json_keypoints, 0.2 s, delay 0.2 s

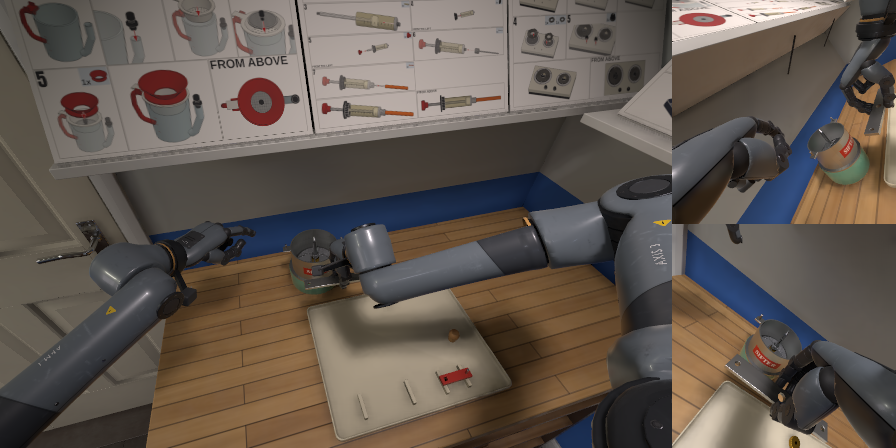R 583 -194 176, -1 1 -100, 99 -10 -1, 18, tips 17 28 123, 25 63 125, 6 63 125, -13 42 57. L 656 29 248, 31 -30 -90, -63 65 -43, 0, tips 35 -77 94, 29 -110 121, 6 -40 65, -13 -37 60. Base. Camera 149 -28 743, 71 -25 -66, -33 -94 0
{"right": {"points": [583.4, -195.3, 296.1, 563.7, -191.9, 176.3, 601.6, -195.8, 176.0], "thumb": [16.8, 28.3, 123.3], "index": [25.0, 63.1, 124.5], "middle": [5.6, 62.8, 124.5], "ring": [-13.5, 41.8, 56.9]}, "left": {"points": [618.8, 65.8, 356.7, 649.3, 35.7, 244.2, 661.9, 22.8, 252.8], "thumb": [35.0, -77.1, 94.1], "index": [29.5, -109.6, 120.8], "middle": [5.6, -40.4, 64.5], "ring": [-13.0, -37.3, 59.5]}, "base": [0.0, 0.0, 0.000]}

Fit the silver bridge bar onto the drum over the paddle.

{"right": {"points": [675.5, -184.6, 317.8, 663.1, -181.6, 197.9, 686.6, -184.5, 197.7], "thumb": [19.8, 53.3, 114.5], "index": [24.0, 50.1, 119.7], "middle": [5.6, 50.4, 118.5], "ring": [-13.3, 41.5, 57.1]}, "left": {"points": [618.5, 65.8, 356.6, 649.0, 35.7, 244.0, 661.5, 22.7, 252.7], "thumb": [35.3, -77.3, 94.5], "index": [29.8, -109.5, 120.8], "middle": [5.6, -40.2, 64.6], "ring": [-12.8, -37.5, 59.8]}}
